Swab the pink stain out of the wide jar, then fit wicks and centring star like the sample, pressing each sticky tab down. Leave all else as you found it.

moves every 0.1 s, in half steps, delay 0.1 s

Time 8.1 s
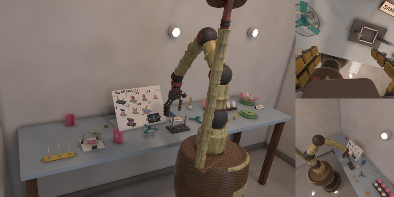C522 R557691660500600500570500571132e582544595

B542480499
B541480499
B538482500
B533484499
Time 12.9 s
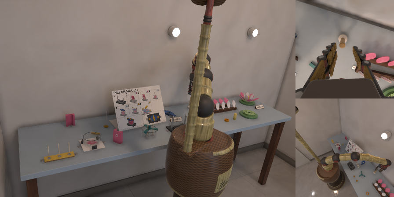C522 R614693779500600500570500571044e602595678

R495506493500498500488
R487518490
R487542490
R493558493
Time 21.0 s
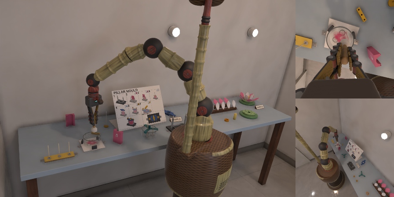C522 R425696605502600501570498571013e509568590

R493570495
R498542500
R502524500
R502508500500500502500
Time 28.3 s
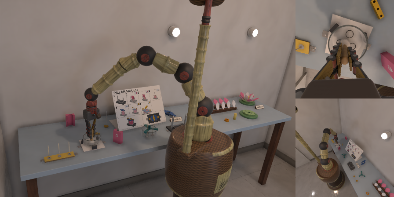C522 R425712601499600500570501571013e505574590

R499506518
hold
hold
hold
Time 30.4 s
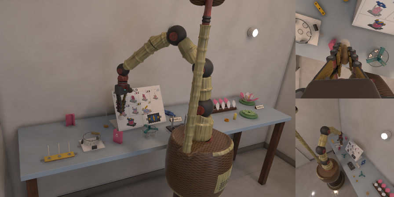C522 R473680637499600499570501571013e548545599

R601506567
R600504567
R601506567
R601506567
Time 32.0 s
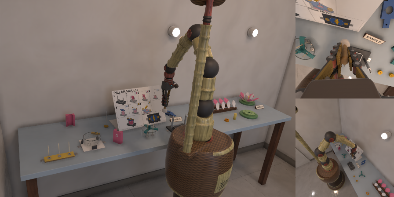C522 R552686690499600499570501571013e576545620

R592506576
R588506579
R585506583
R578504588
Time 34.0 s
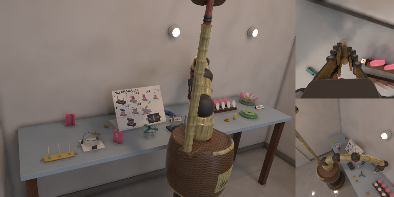C522 R612710779500600499570501571013e601604681

R498522498
R499508496
hold
hold
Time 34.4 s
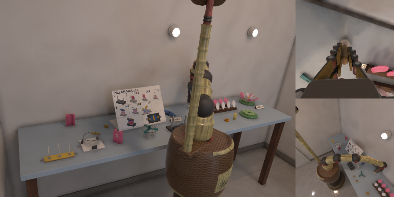C522 R612715779500600500570500571013e601606681

hold
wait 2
R497496493
hold
hold
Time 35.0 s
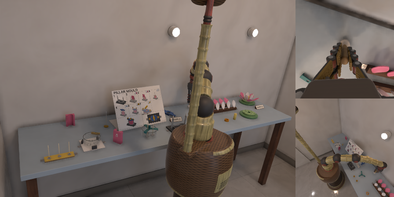C522 R612715779500600500570500571013e601606681

R501494496
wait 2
R499496496
R499498496
R499500496
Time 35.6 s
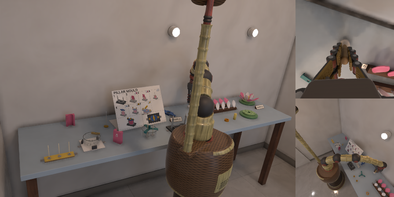C522 R612715779500600500570500571013e601606681

R501502496
R501502496
R501502496
R501502496
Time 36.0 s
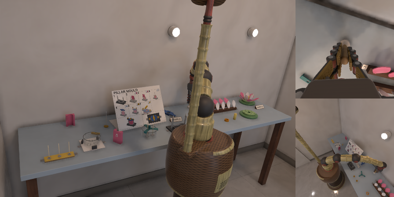C522 R612716779500600500570500571013e601606681

R501496496
hold
hold
hold
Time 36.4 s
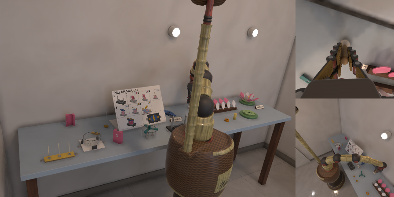C522 R612716779500600500570500571013e601606681

hold
hold
R498496498500500500520
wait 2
R501496496
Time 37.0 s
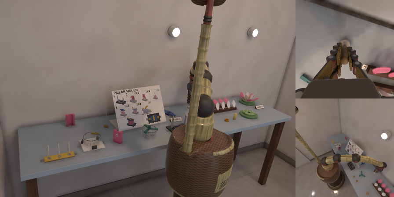C522 R612716779500600500570500571013e601606681

hold
hold
hold
hold
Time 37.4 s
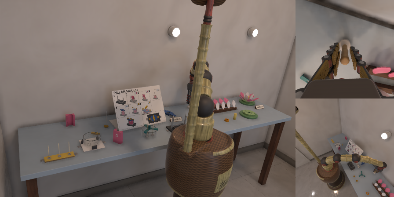C522 R612716779500600500570500571034e601606681

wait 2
R501482496
R501466496
R501436496
R499414494
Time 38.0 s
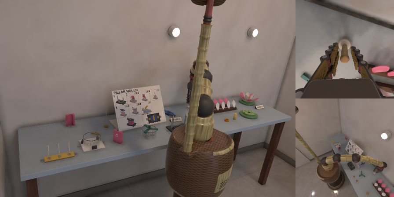C522 R612712779500600500570500571034e601603680

R495390491
R489386478500500502483
R476400454502500502500
R460424426503500505500
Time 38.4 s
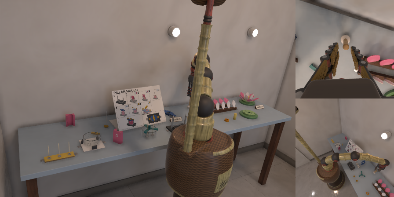C522 R611692776500600501570500571034e600587673

R447456402503500505500
R442476395503498505500
R443494393501498504500
R442500395501500506500
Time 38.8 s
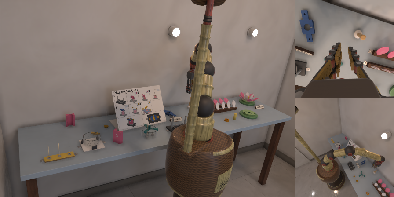C522 R600684757497600504570499572017e595567657

R443504393503500507500
R443502393503500507500
R443502391503500507500
R443502393503498507500
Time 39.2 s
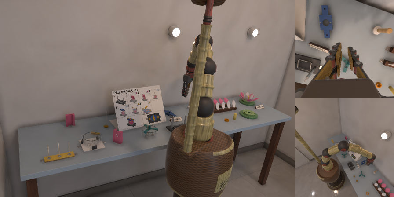C522 R589685736494600507570499572017e591555642

R441504392503498507500
R441502392
R436502396503500505500
R434502400503500507500
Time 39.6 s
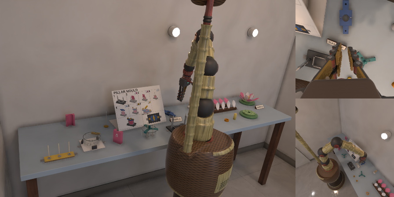C522 R577686715490599510569499572017e586547627

R429502401503498507500
R425502404503498507500
R418502407503498507500
R415502413503500507500
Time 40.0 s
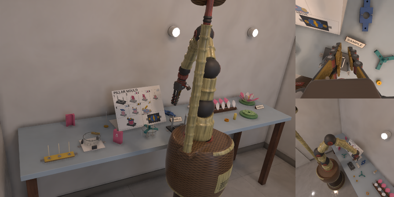C522 R562688695487598514569499572017e582543613

R411502418503500507500
R406502422503498507500
R404502426503498508500
R404502426503498508500
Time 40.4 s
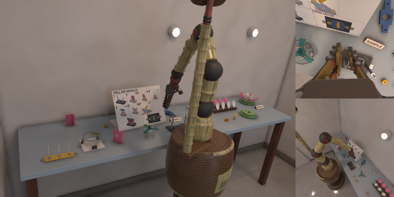C522 R544689679484597517569499573017e578541603

R404502426503500508500
R401500427503500507500
R401502427503498507500
R401502427503498507500
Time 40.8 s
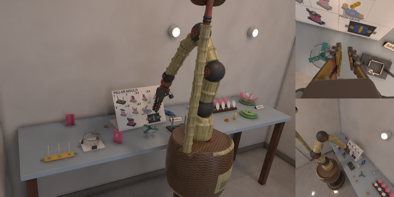C522 R525690664480596520569499573017e573540598

R401502427505498509500
R401500429505498509500
R401502427503498508500
R399500427503500507500
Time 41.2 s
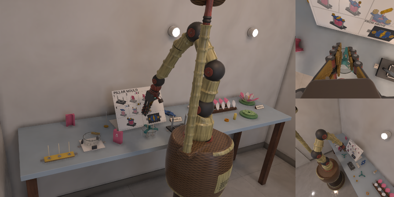C522 R505691650476594523568499573017e567540594

R400502425503500507500
R402502425503498508500
R404502426503498508500
R401502427503498508500
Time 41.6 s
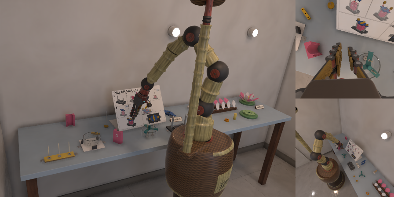C522 R485692635473593526568499573017e563547588

R401502429505498507500
R401502429505498507500
R401502427503498507500
R403500428503500508500
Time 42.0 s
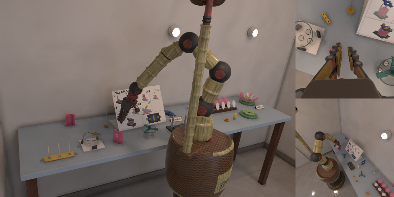C522 R466693620469591529567499574017e556554584

R403500430503500508500
R403500430505498509500
R403500430505498507500
R403502428505498507500
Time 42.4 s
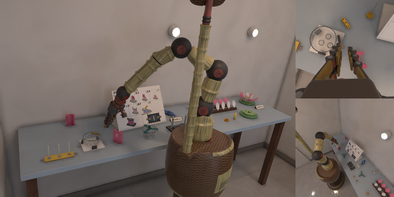C522 R446694606466588532567499574017e545562578

R403500428503498507500
R405500428503498508500
R405498430503500508500
R405500430505500507500
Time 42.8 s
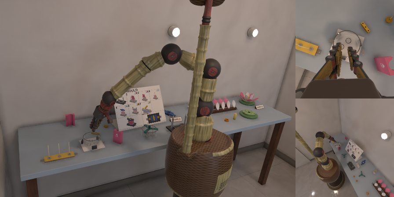C522 R426695591462586534567500574017e532570572

R405500430505498507500
R407502428505498507500
R414506435503498508500
R425510445503498507500
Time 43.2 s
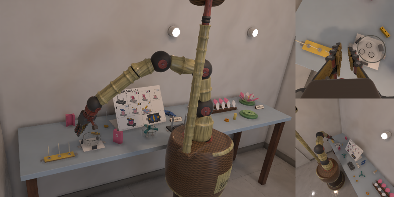C522 R407697577460584537567499574017e519579564

R451514465
R477516480501498504500
R495510495
hold
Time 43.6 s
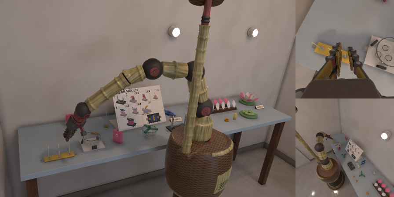C522 R397701570458582538566499575017e514585561

hold
hold
hold
hold
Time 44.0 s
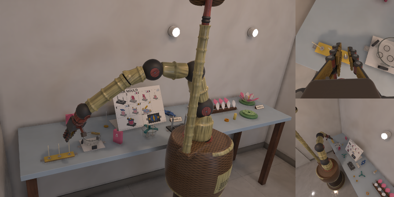C522 R397701570457582538566500575017e514585561

hold
R506494503
hold
R506496503
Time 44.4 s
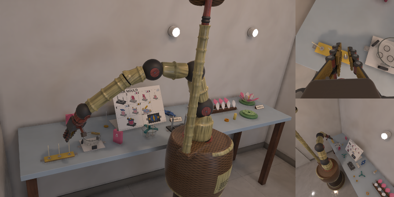C522 R398701570457582538566500575017e514585561

hold
hold
hold
R504506501
R504518501
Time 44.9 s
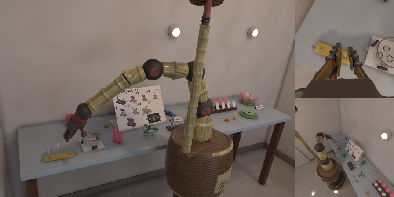C522 R398701570457582538566500575017e514585561

R504542501
R502554498
R504550499
R504530499
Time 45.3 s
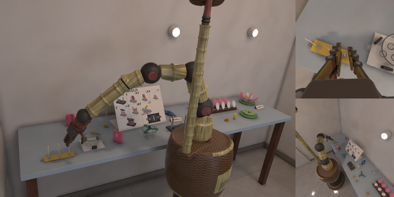C522 R398711570457582538566499575017e511592561

R504510501
hold
hold
R504496501500500500483
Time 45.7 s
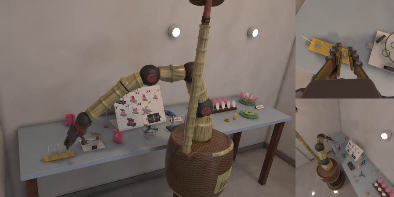C522 R398713570457582538566500575017e511593561

hold
hold
hold
hold
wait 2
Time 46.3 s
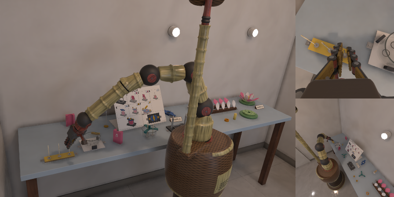C522 R398713570457582538566500575004e511593561

hold
hold
hold
hold
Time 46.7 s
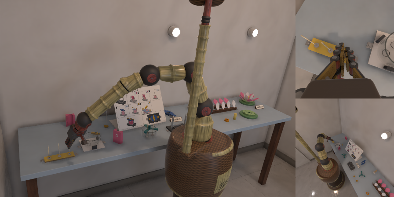C522 R398713570457582538566500575001e511593561

hold
R502486500
R504472501500502500500
R509450509
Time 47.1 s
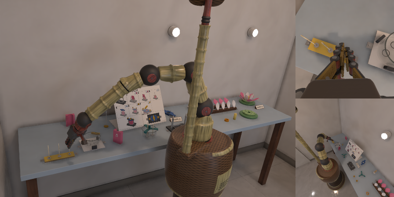C522 R398712570457582538566500575001e511591561

R517434521500506500500
R530430545500510500500
R543438567500516500500
R553456584500520500500
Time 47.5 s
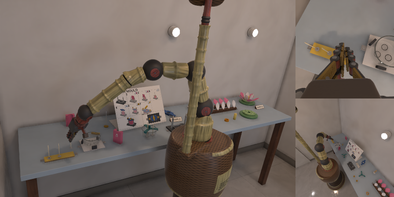C522 R402701576459582540570500572001e518582565

R556470591500522500500
R559484593500522498500
R559490593500522498500
R558508589502522498500
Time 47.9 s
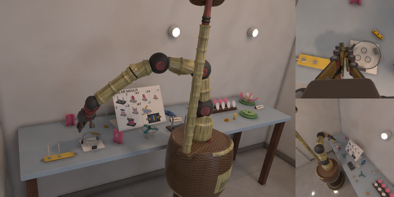C522 R413695595465582545579501561001e524577572

R553528580502520500500
R537552554502514500500
R522562529500508500500
R509552509
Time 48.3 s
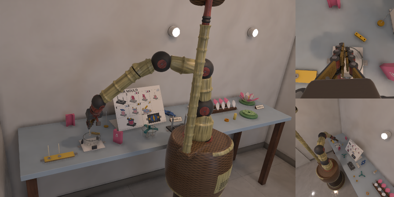C522 R421703608471582549586500551001e523581576

R504532503
hold
R506502501
hold
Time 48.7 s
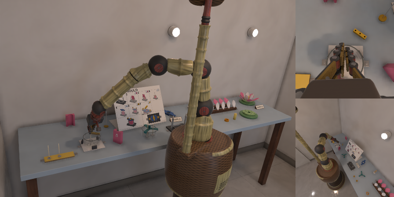C522 R422710609471582549586500550001e522583576

hold
hold
R500500498
R502504498
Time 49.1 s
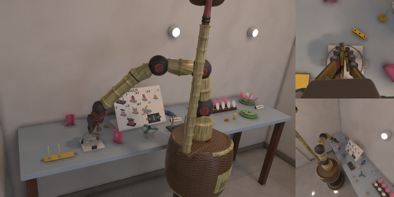C522 R422710609471582549586500550001e522583576

R502506498
R504506501
R502506500
R504506501
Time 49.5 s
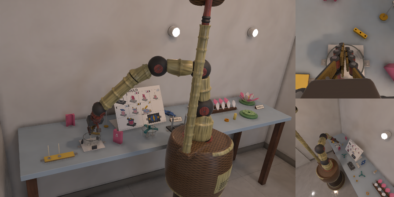C522 R422712609471582549586500551001e521585576

R502506500
R502508500
R502508500500500500500
hold
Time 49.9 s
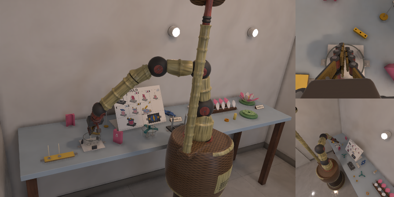C522 R422712609471582550586500550001e521585576

hold
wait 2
R504504501
R504502501500500500511
hold
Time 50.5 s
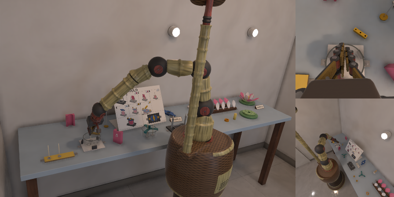C522 R422712609471582550586500551001e521585576

hold
hold
hold
hold
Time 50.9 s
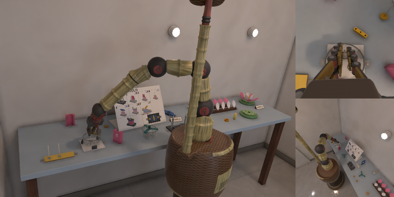C522 R422713609471582550586499551017e521585576

hold
hold
hold
R502484500
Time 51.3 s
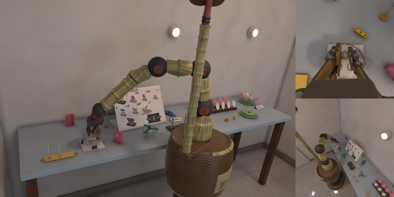C522 R422712609471582550586500551017e521585576

R502466500
R502438498
R499422492
R478424469500494500500
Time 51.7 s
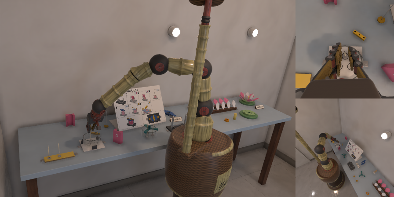C522 R422703609471582550586500551017e524579576

R456442443500488500500
R437470420500484500500
R428488409500482500500
R427498405500482500500
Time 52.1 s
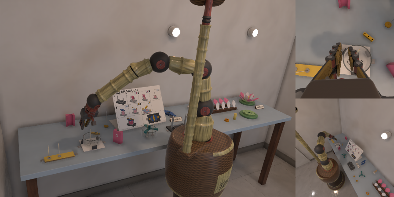C522 R410696594467582547581499559017e520579570

R427498405500480502500
R427498405498480502500
R428500407498480502500
R432504413500482502500
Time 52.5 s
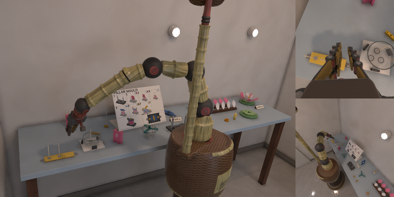C522 R394696575461582542572500569017e511585563

R442512425500484502500
R463516448500488502500
R482516473
R497508493
